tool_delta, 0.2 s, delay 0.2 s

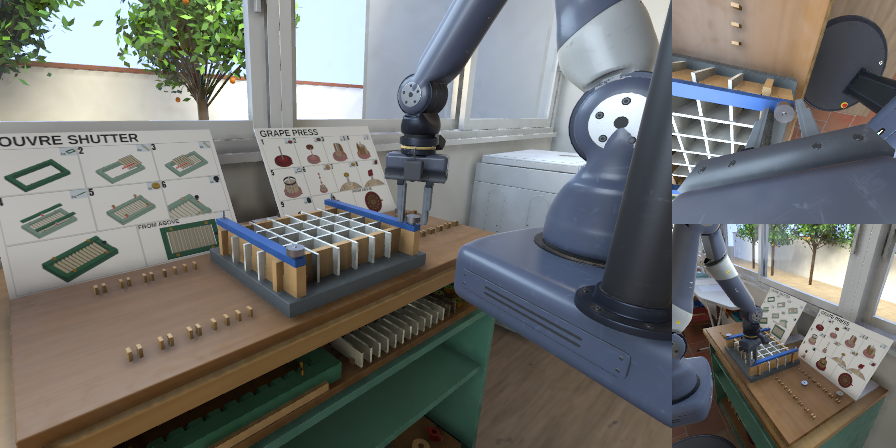R 153 197 703, 0 100 0, 93 0 -36, 34. Base. Camera 317, 0 29 96, 100 -2 0

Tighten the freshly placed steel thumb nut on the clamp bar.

R500501500500500398500
